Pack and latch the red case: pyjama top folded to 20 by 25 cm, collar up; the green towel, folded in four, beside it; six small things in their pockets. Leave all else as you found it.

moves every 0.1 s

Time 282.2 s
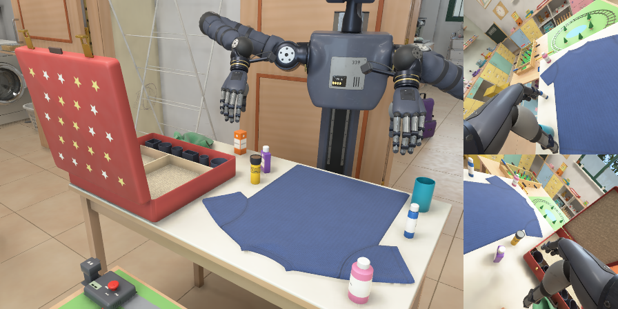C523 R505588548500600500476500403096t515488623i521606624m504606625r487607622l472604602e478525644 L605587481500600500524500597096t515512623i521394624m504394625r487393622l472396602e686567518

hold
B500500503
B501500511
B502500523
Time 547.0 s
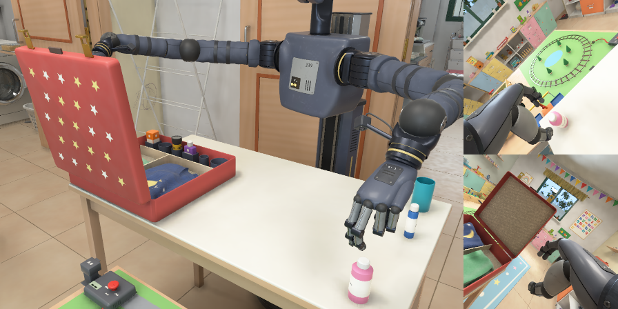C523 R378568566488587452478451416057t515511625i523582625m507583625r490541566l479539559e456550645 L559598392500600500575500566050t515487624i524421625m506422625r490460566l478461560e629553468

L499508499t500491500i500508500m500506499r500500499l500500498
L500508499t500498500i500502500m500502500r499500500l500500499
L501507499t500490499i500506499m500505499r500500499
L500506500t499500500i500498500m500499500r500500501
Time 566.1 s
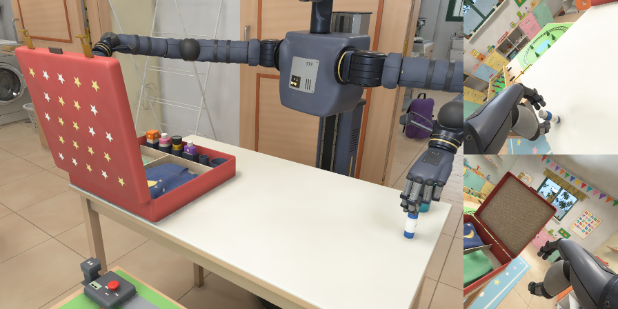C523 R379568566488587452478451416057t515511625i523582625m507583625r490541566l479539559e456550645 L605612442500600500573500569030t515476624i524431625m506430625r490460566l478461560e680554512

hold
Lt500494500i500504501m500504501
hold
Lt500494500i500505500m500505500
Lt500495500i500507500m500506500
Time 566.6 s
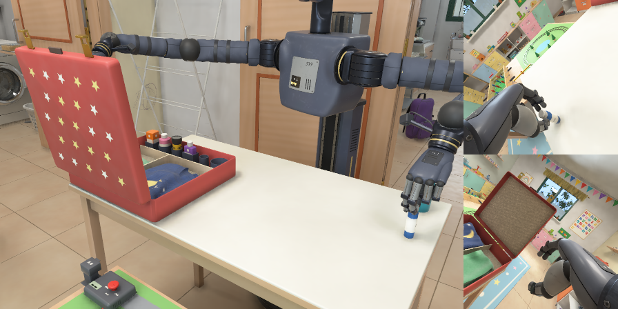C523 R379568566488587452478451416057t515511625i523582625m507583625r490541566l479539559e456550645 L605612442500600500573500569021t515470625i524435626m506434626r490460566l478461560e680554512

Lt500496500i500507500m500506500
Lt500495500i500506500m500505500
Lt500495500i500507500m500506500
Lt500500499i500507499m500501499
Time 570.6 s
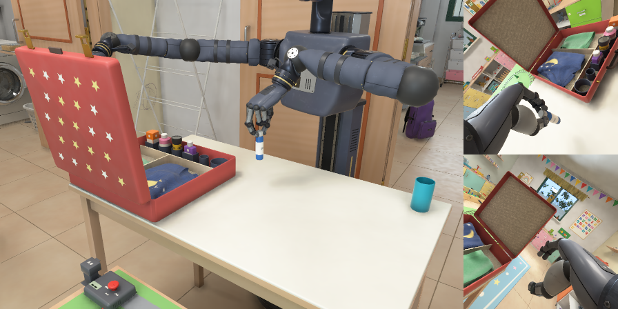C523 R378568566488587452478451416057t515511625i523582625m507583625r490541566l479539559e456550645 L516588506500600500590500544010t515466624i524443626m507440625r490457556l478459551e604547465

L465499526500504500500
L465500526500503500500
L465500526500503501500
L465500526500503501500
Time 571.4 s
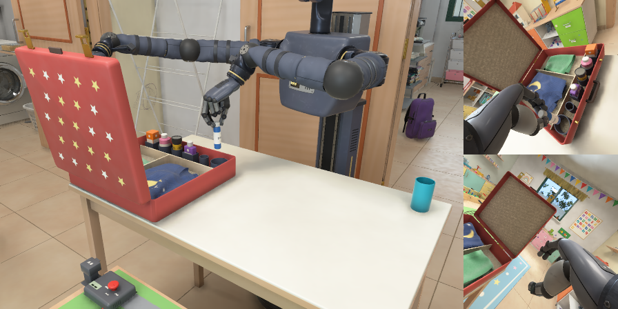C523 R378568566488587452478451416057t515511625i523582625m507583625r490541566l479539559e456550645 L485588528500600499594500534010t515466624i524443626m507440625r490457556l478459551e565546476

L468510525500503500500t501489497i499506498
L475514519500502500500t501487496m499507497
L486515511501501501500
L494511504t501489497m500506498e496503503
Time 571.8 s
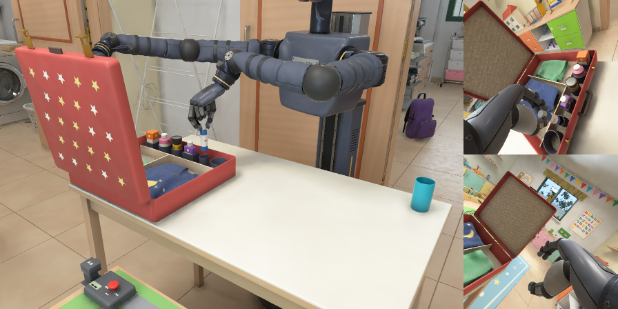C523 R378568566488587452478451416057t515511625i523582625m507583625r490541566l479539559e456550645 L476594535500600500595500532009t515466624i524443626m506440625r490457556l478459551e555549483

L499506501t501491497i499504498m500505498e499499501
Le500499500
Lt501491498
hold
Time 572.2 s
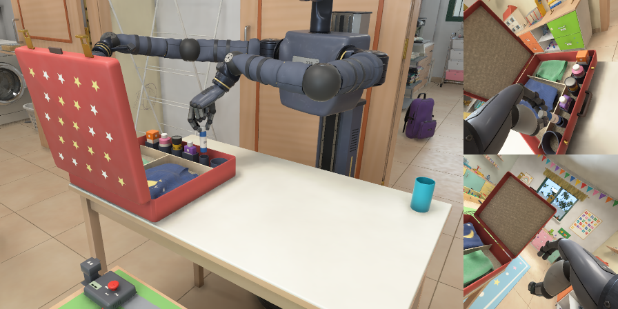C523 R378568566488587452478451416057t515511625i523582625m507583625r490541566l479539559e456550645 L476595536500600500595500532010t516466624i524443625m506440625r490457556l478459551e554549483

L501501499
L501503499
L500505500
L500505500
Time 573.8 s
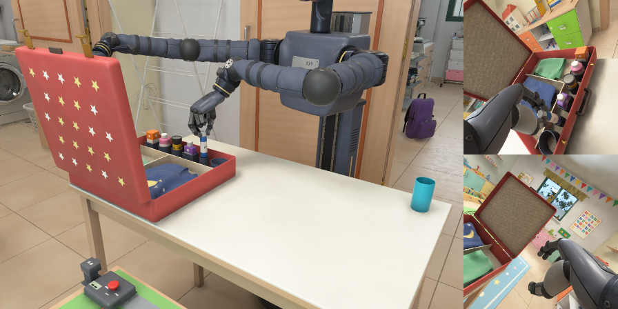C523 R379568566488587452478451416057t515511625i523582625m507583625r490541566l479539559e456550645 L476599535500600500595500532009t515466624i524443625m506440625r490457556l478459551e554552483

hold
L500502500
L500504500
L500506500
L500506500
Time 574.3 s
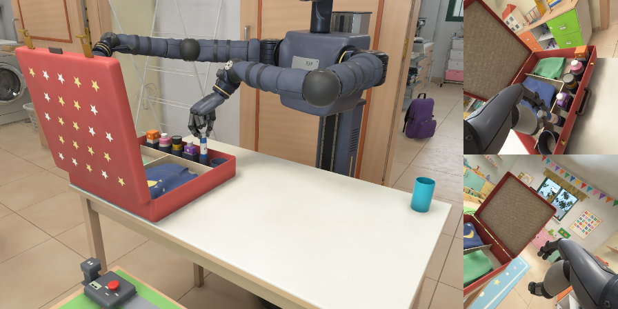C523 R379568566488587452478451416057t515511625i523582625m507583625r490541566l479539559e456550645 L476601535500600500595500532009t515466624i524443625m506440625r490457556l478459551e554553483

L500506500
L501505500
L501505500
L500506500
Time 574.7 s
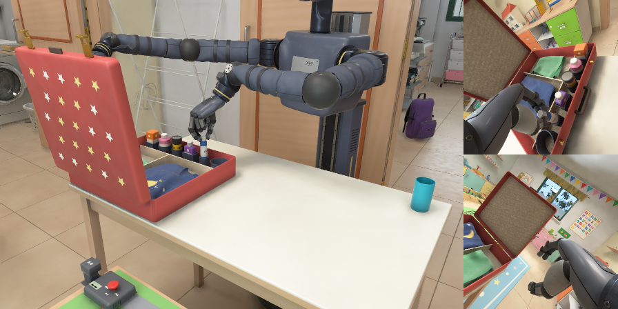C523 R378568566488587452478451416057t515511625i523582625m507583625r490541566l479539559e456550645 L476603535500600500595500532009t515466624i524443625m506440625r490457556l478459551e554554483

L500506500
L500506500
L500505500
L500505500
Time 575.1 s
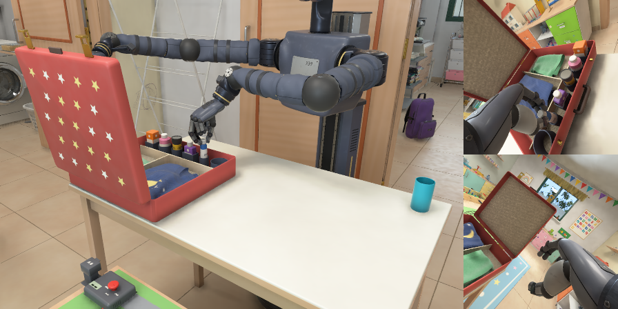C523 R378568566488587452478451416057t515511625i523582625m507583625r490541566l479539559e456550645 L476606535500600500595500532009t515466624i524443625m506440625r490457556l478459551e554556483

L500505500
L501506500
L501506500
L500506500
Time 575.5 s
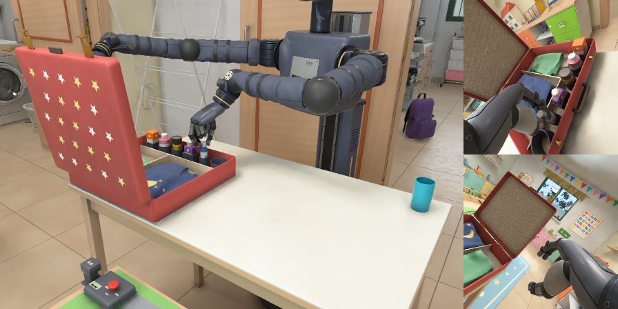C523 R378568566488587452478451416057t515511625i523582625m507583625r490541566l479539559e456550645 L476608535500600500595500532009t515466624i524443625m506440625r490457556l478459551e555557483

L500505500
L500505500
L500504500
hold
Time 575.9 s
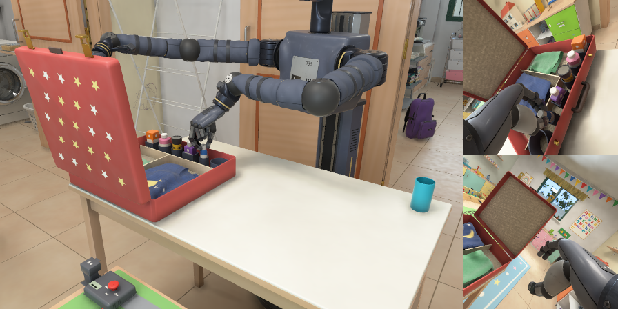C523 R378568566488587452478451416057t515511625i523582625m507583625r490541566l479539559e456550645 L476611535500600500595500532009t515466624i524443625m506440625r490457556l478459551e555558483

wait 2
Lt501493498i500503499m500504498
Lt500499500i500501500m500501500
Lt500501500i500499500m500499500
Lt500503500i499497500m500497500
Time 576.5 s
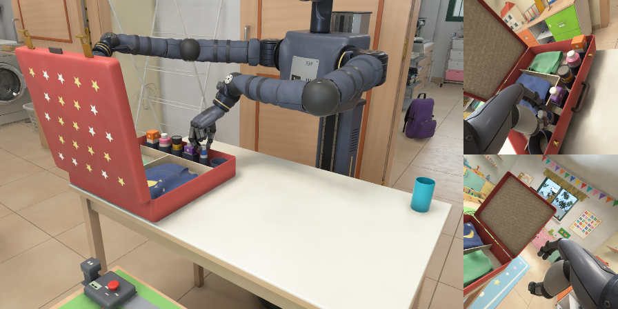C523 R378568566488587452478451416057t515511625i523582625m507583625r490541566l479539559e456550645 L476611535500600500595500532012t515468625i524442625m506439626r490457556l478459551e555558483

Lt500503500i500496500m500496500
Lt500505500i500493500m500495500r500501502l500501501
Lt500503500i500494500m500497500r500503503l500501504
Lr500502506l500501503
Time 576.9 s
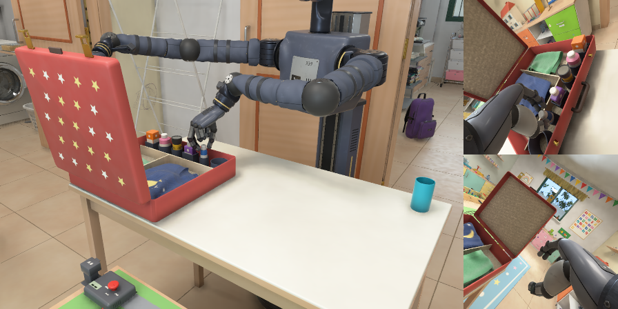C523 R378568566488587452478451416057t515511625i523582625m507583625r490541566l479539559e456550645 L476611535500600500595500532022t515472625i524435625m506434626r490459558l478460553e555558483

Lm501500500r500500504l501501505
Lr500500503
Lr500500502l500500503
Lr500500502l500500502
Lr500500502
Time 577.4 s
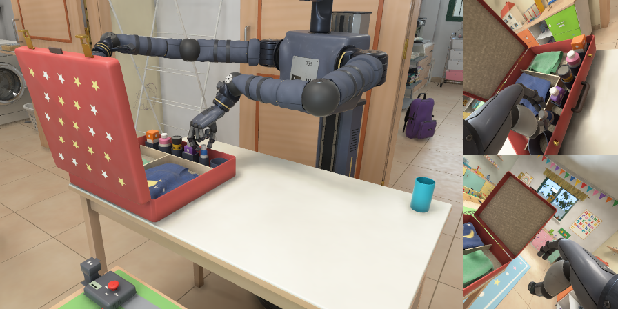C523 R378568566488587452478451416057t515511625i523582625m507583625r490541566l479539559e456550645 L476611535500600500595500532022t515472625i524435625m507434626r490459564l478460558e555558483

Lr500500502l501500501
Lr500500502l501500501
L501496500t500507500i500493500m500493500
L500486500t500516500i500484500m500485500r500501501
L503477497499500500500t500520500i500480500m500481500l500501501
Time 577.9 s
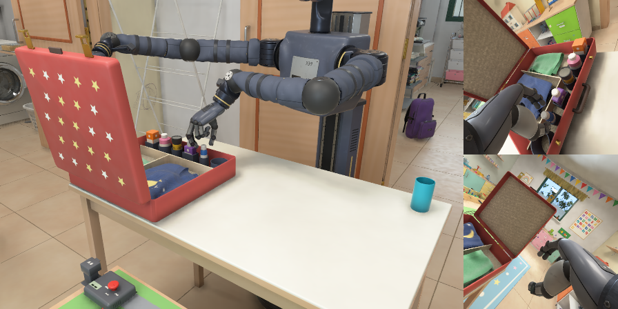C523 R378568566488587452478451416057t515511625i523582625m507583625r490541566l479539559e456550645 L476607535500600500595500532042t515481625i524424626m507424626r490460566l479460559e555557483

L509472491
L516475484
L524483477
L528491473
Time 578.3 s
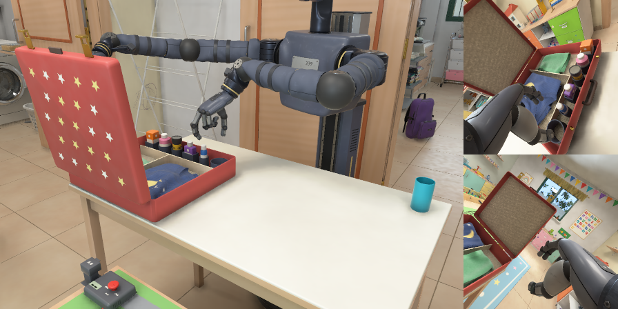C523 R378568566488587452478451416057t515511625i523582625m507583625r490541566l479539559e456550645 L484598527500600499595501532064t515493625i524414625m507414626r490460566l479461560e562553477

L530494472
L530495473500501499500m500499500
L530496473
L531497473
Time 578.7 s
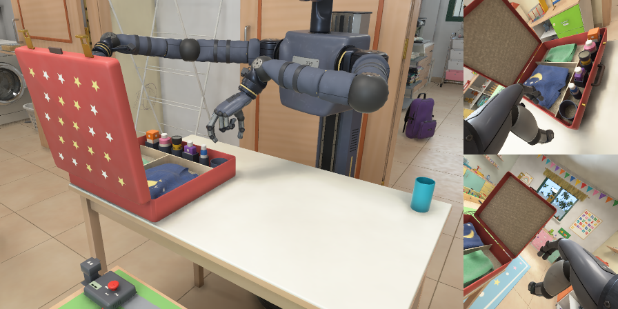C523 R378568566488587452478451416057t515511625i523582625m507583625r490541566l479539559e456550645 L497596515500600499595500531064t515493625i524414625m507413626r490460566l479461560e579552470

Re501500500 L531498474e543497488
L532499475e544496491
L532499475
L532499475
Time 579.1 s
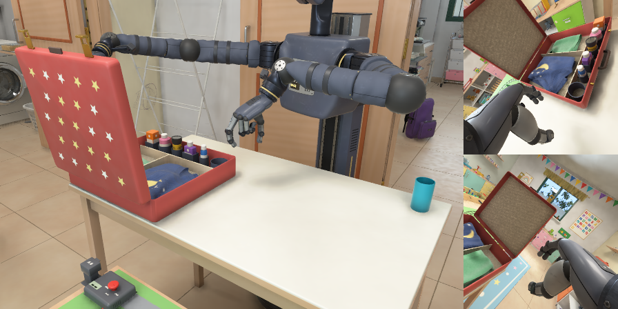C523 R378568566488587452478451416057t515511625i523582625m507583625r490541566l479539559e456550645 L511595505500600499595500531064t515493625i524414625m507413626r490460566l479461560e598552465

L533500476500501499500
L533500476
L534500476500501500500
L534500476500501500500
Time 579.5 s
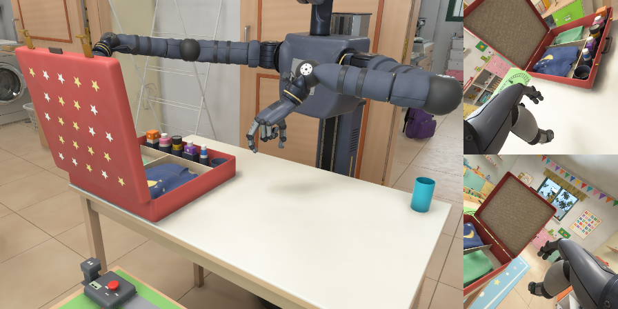C523 R378568566488587452478451416057t515511625i523582625m507583625r490541566l479539559e456550645 L526595494500600499596500530064t515493625i524414625m507413626r490460566l479461560e620553466

L533500477
L533500477500501500500
L534500477
L534500477500501499500
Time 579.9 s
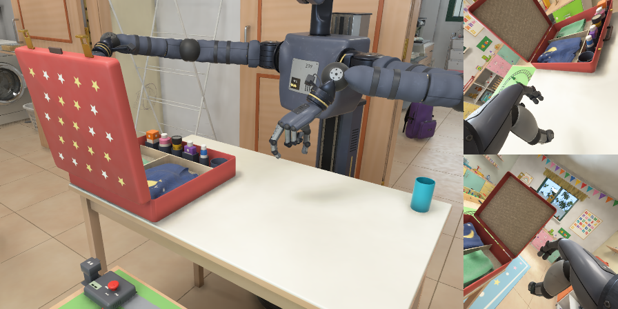C523 R379568566488587452478451416057t515511625i523582625m507583625r490541566l479539559e456550645 L540595484500600499596500528064t515493625i524414625m507413626r490460566l479461560e640553473

L534500477
L534500477500501500500
L534500478500501500500
L535500479500502500500
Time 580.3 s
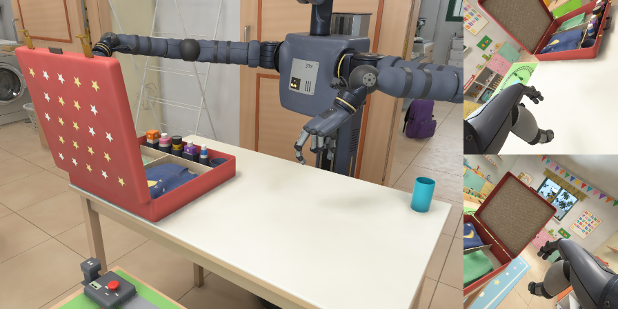C523 R379568566488587452478451416057t515511625i523582625m507583625r490541566l479539559e456550645 L555595475500600499596500527064t515493625i524414625m507413626r490460566l479461560e657553483

L535500479500503500500
L536500481500504500500e527501525
L537501483500504499500e525503525
L538501486500505499500e522503526
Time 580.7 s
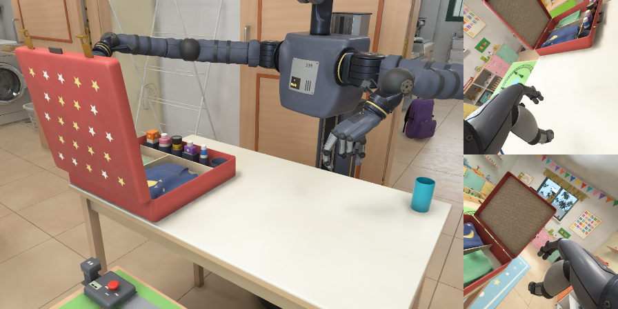C523 R379568566488587452478451416057t515511625i523582625m507583625r490541566l479539559e456550645 L571596467500600499598500521064t515493625i524414625m507413626r490460566l479461560e669553495

Re499503499 L539502488500505500500e520502526
L540501490500505500500e520504528
L540502493500504499500e516505526
L540502495500504499500
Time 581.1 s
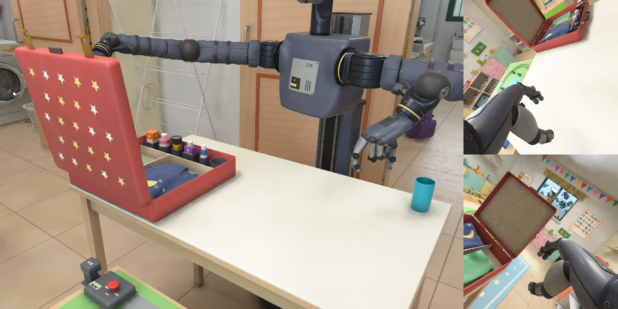C523 R379568566488587452478451416057t515511625i523582625m507583625r490541566l479539559e456550645 L589596463500600499599500515064t515493625i524414625m507413626r490460566l479461560e677555507

L541502497500505500500
L541503499500505500500
L540504502500505500500
L539505507500505499500
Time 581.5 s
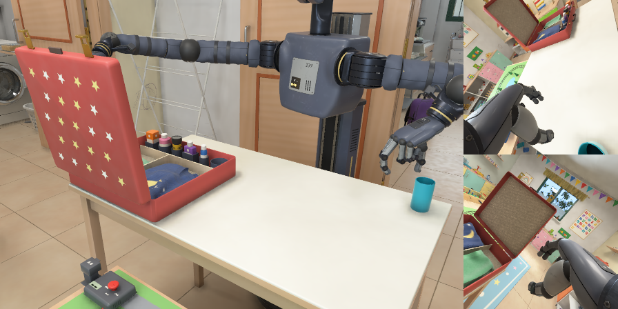C523 R379568566488587452478451416057t515511625i523582625m507583625r490541566l479539559e456550645 L606598463500600499600501507064t515493625i524414625m507413626r490460566l479461560e683557519

L538506512500504499500e510508531
L536508516e508509532
L534510519501502500500
L529510519501502500500
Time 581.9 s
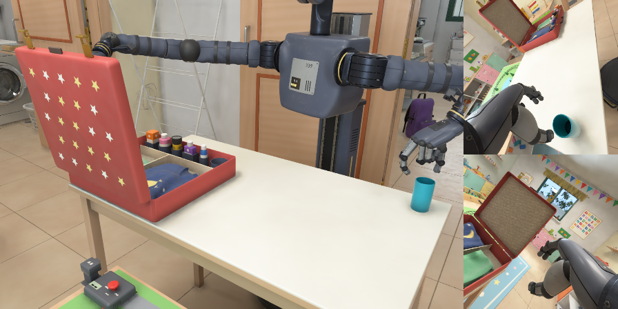C523 R379568566488587452478451416057t515511625i523582625m507583625r490541566l479539559e456550645 L622602471500600499600500503064t515493625i524414625m507413626r490460566l479461560e686560533

L521508515
L512505509500501499500
hold
hold
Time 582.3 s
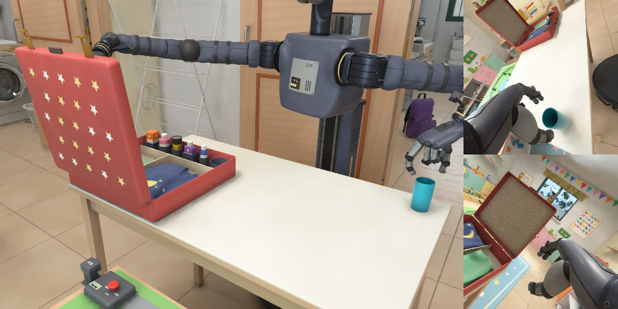C523 R379568566488587452478451416057t515511625i523582625m507583625r490541566l479539559e456550645 L626603474500600499600500502064t515493625i524414625m507413626r490460566l479461560e687561540

hold
L500500500
L501504501t500498500i500501500m500501500
L503513501t501494500i500503500m500503499r500499499l500499499
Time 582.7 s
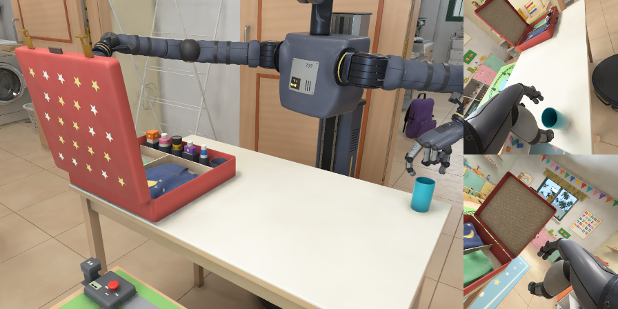C523 R379568566488587452478451416057t515511625i523582625m507583625r490541566l479539559e456550645 L626605474501600499600499502063t515492625i524414625m507414626r490460566l479461560e687561540

L503519500501499501500t500499500i500501500m500501500r500499500l500499500
L502521500t500494500i500504500m500504500r500500499l500500499
L500518500500500500500t500501500i501500500m499500500r500500501l500500501
L500509500t500501500i501500500
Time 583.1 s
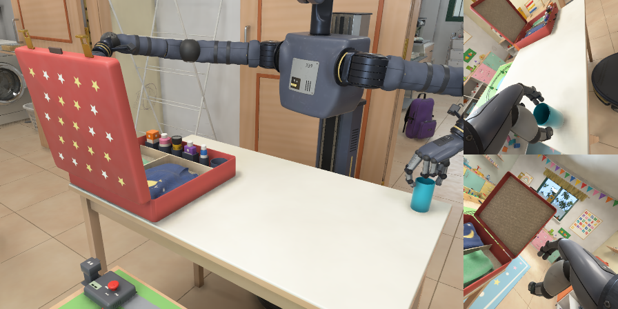C523 R379568566488587452478451416057t515511625i523582625m507583625r490541566l479539559e456550645 L627613474500600500600500503057t515488625i524417625m506416625r490460565l478461559e687563541

L500502500i500499500m500499500r500500501
hold
hold
Lt500495500i500505500m500505500
hold
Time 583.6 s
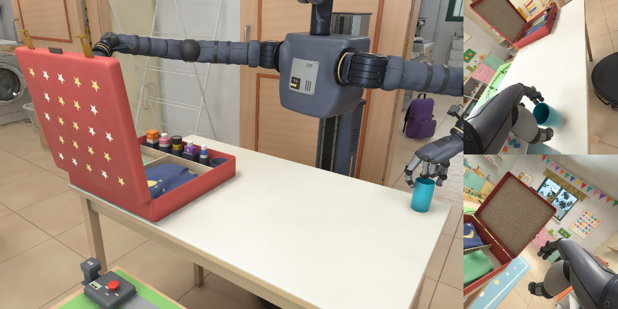C523 R379568566488587452478451416057t515511625i523582625m507583625r490541566l479539559e456550645 L627613474500600500600500503058t515490625i524417625m506416625r490460566l478461560e687563541

Li500505500m500505500
Lt500496500i500505500m500505500
Lt500496500i500505500m500505500
Lt500496500i500505500m500505500
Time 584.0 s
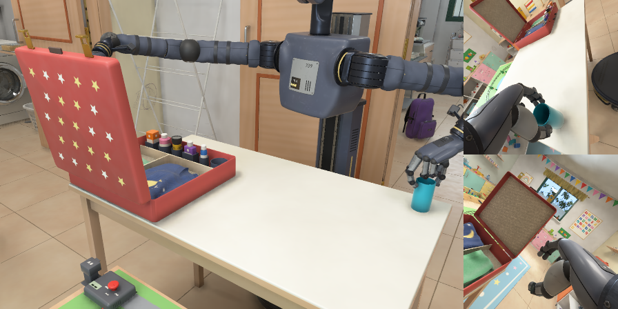C523 R379568566488587452478451416057t515511625i523582625m507583625r490541566l479539559e456550645 L627613474500600500600500503045t515484625i524424625m506424625r490460566l478461560e687563541

Lt500496500i500505500m500505500
Lt500501500i500505500m500500499
Lt500498500i500501500m500501500
Lt500493499i499501499m500503499r500500499l501500498
Lt501488498i499502499m500505499r500500497
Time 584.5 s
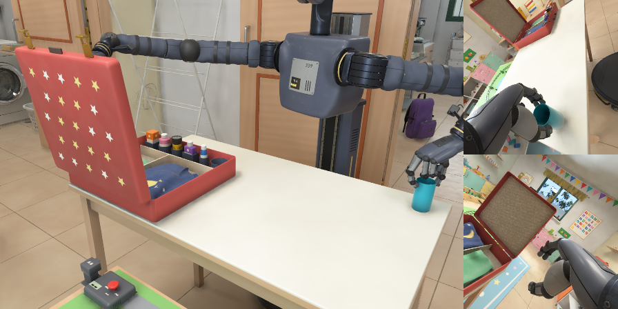C523 R379568566488587452478451416057t515511625i523582625m507583625r490541566l479539559e456550645 L627613474500600500600500503043t515484625i524426625m506425625r490460566l478461560e687563541

Lt501490498i499503499l501500497
Li500505500m500505499r500500497
Lr500500497l501500497
Lt500491499r500500497
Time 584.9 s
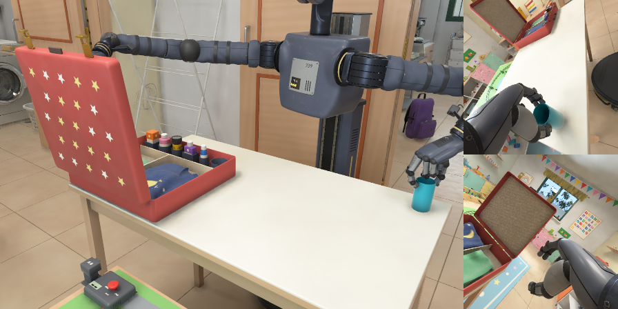C523 R379568566488587452478451416057t515511625i523582625m507583625r490541566l479539559e456550645 L627613474500600500600500503042t515482624i524426625m506425625r490460563l479461557e687563541

Lr500500497l500500498
Lr500500497l500500498
L500495500
L500486500m500505499r500499497l500499498
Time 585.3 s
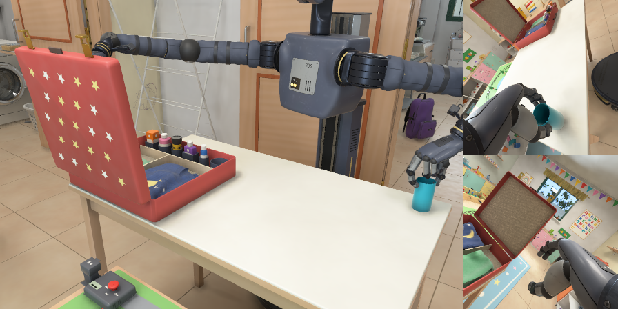C523 R379568566488587452478451416057t515511625i523582625m507583625r490541566l479539559e456550645 L627612474500600500600500503041t515483624i524427626m506425625r490460559l479460554e687563541

L496478497
L488473492500499500500e499495486
L480474487500498500500r499499499l500499499e497495477
L473480483e495495470
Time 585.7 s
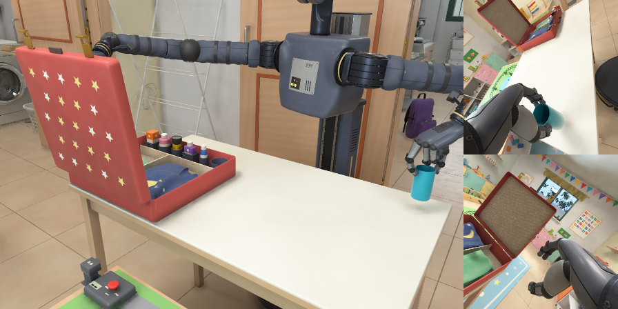C523 R379568566488587452478451416057t515511625i523582625m507583625r490541566l479539559e456550645 L622602471500600500600500504041t515483624i524427626m506425625r490459557l479459552e687560535

L469486482500499500500
L466489482500498500500i499504499r500499499l500499499
L465491486500498500500
L463492491499497500500
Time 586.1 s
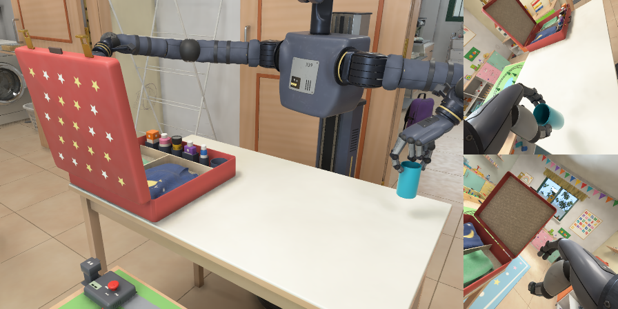C523 R379568566488587452478451416057t515511625i523582625m507583625r490541566l479539559e456550645 L608597464500600500600500506041t515483624i524427625m506425625r490458556l478458551e683557521

L462493495499497501500
L461494498500497501500
L461495501500497500500
L461496503500497500500e486498474
